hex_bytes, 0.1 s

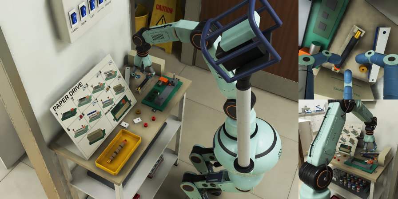R -38 1200 1319, 0 100 0, -86 0 51, 33, tips 0 -24 133, 22 12 133, -22 12 133. Base. Camera 1272, 0 72 69, 100 0 0

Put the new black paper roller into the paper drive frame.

7E1808836800800800C49800800800800800800800800800800800800
